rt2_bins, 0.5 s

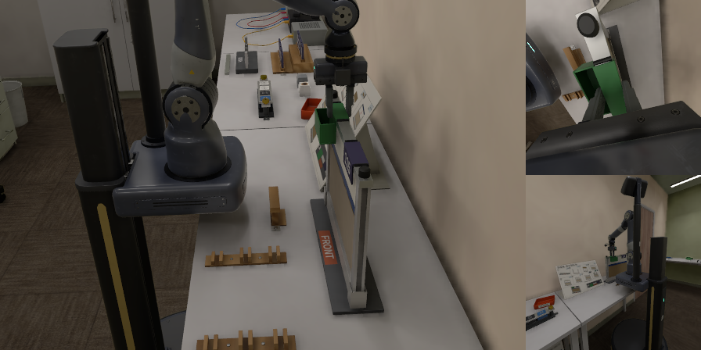R 397 -34 312, 1 0 -100, 100 1 1, 31. Base. Camera 211 -1191 801, 1 87 -49, 100 -3 -4

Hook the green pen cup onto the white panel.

0 128 128 128 127 128 128 141 128 128 128
